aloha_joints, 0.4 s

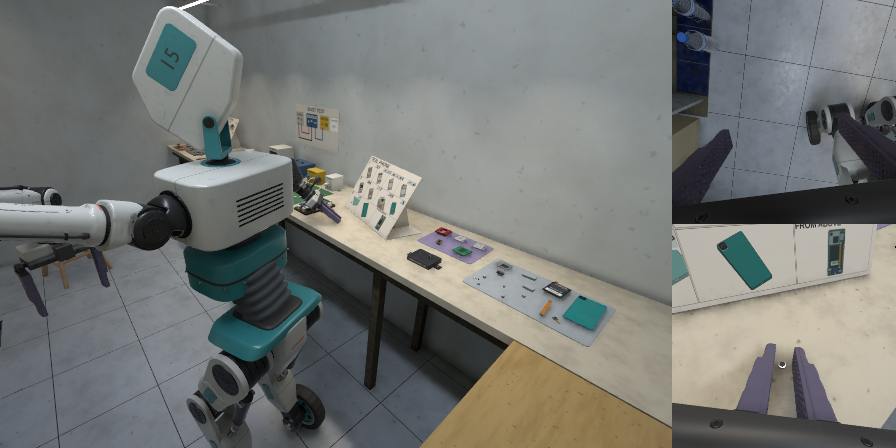R joints 60 0 95 103 79 62 59, 83 -647 820, -69 -34 -64, -44 90 0, 21. L joints -5 112 4 138 104 -73 48, 288 327 915, 0 0 -100, 0 -100 0, 128. Torso joints 317. Base. Camera -619 566 1446, 46 -78 -42, -86 -52 2
[-0.082, 1.959, 0.065, 2.412, 1.819, -1.270, 0.833, 1.00, 1.046, 0.008, 1.662, 1.797, 1.380, 1.078, 1.037, 0.16, 0.317, 0.000, 0.000, 0.000]

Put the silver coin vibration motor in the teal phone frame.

[-0.084, 1.960, 0.067, 2.413, 1.819, -1.269, 0.834, 1.00, 1.043, 0.010, 1.669, 1.794, 1.391, 1.072, 1.039, 0.16, 0.317, 0.000, 0.000, 0.000]
